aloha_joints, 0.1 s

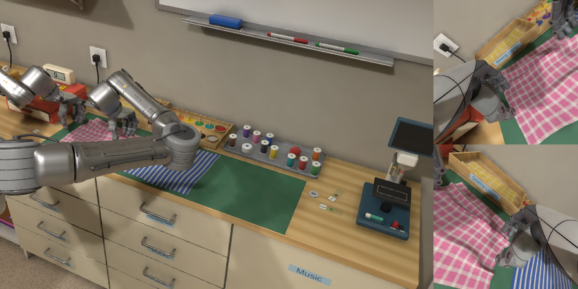R joints 65 52 -55 109 -129 83 -115, 610 -120 55, -2 0 -100, 100 4 -2, 49, tips 13 17 134, 25 84 135, 6 82 135, -11 83 132. L joints 88 53 -97 128 45 -71 103, 592 80 57, -3 0 -100, -100 8 3, 44, tips 14 -21 134, 25 -81 135, 7 -81 135, -11 -82 132. Torso joints 607. Base. Camera -371 -855 851, 77 29 -56, 40 -92 7
[1.539, 0.922, -1.696, 2.233, 0.783, -1.235, 1.791, 0.42, 0.014, -0.021, 0.134, 0.025, -0.081, 0.135, 0.007, -0.081, 0.135, -0.011, -0.082, 0.132, 1.143, 0.899, -0.964, 1.908, -2.258, 1.457, -2.012, 0.48, 0.013, 0.017, 0.134, 0.025, 0.084, 0.135, 0.006, 0.082, 0.135, -0.011, 0.083, 0.132, 0.607, 0.000, 0.000, 0.000]

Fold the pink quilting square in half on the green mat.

[1.531, 0.915, -1.696, 2.209, 0.778, -1.223, 1.779, 0.42, 0.014, -0.021, 0.134, 0.025, -0.080, 0.136, 0.007, -0.081, 0.135, -0.011, -0.081, 0.131, 1.141, 0.899, -0.966, 1.914, -2.252, 1.463, -2.008, 0.43, 0.013, 0.020, 0.134, 0.025, 0.081, 0.135, 0.006, 0.080, 0.135, -0.011, 0.081, 0.132, 0.607, 0.000, 0.000, 0.000]
